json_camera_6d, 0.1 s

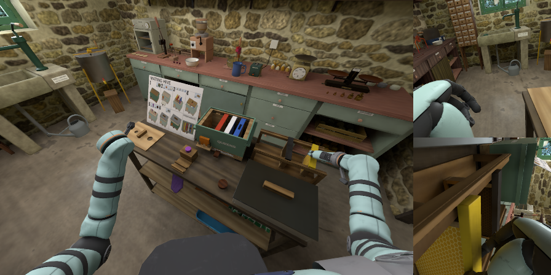R 544 92 709, 39 8 92, -84 -39 39, 12, tips 13 23 104, 12 57 105, 6 37 61. L -355 34 578, -1 18 98, 99 10 -1, 23, tips 14 -14 91, 14 -64 91, 5 -36 62. Base. Head -6 45. Camera 1567, 0 -71 -71
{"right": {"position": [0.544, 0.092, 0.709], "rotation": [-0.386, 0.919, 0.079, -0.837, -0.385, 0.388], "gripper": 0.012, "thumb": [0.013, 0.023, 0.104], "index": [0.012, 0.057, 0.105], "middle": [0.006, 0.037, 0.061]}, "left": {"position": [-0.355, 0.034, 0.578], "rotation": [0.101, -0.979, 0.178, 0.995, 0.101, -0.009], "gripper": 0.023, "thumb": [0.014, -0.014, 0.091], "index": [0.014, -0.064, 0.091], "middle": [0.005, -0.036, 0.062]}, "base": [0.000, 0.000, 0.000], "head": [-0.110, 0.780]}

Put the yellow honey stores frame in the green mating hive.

{"right": {"position": [0.544, 0.092, 0.709], "rotation": [-0.387, 0.919, 0.078, -0.837, -0.385, 0.390], "gripper": 0.000, "thumb": [0.016, 0.049, 0.094], "index": [0.017, 0.031, 0.094], "middle": [0.006, 0.037, 0.058]}, "left": {"position": [-0.355, 0.034, 0.578], "rotation": [0.101, -0.979, 0.178, 0.995, 0.101, -0.009], "gripper": 0.024, "thumb": [0.014, -0.014, 0.091], "index": [0.013, -0.065, 0.092], "middle": [0.005, -0.036, 0.062]}, "base": [0.000, 0.000, 0.000], "head": [-0.110, 0.780]}
